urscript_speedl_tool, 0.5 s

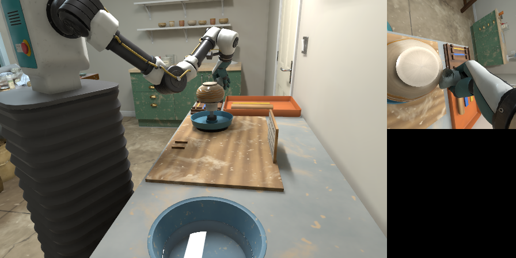R 134 237 1128, 32 95 -2, -54 20 82, 0, tips 15 47 121, 23 59 125, 4 56 125, -13 51 122, -28 54 109. Base. Camera 412, -2 36 93, 100 5 0

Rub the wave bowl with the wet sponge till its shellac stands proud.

speedl(in_tool([0.060, -0.170, -0.010, 0.31, 0.10, 1.07]), a=5)
rq_move(255)
set_thumb([0.000, 0.000, 0.000])
set_index([0.000, 0.000, 0.000])
set_middle([0.000, 0.000, 0.000])
set_ring([0.000, 0.000, 0.000])
set_little([0.000, 0.000, 0.000])
set_base([0.000, 0.000, 0.000])
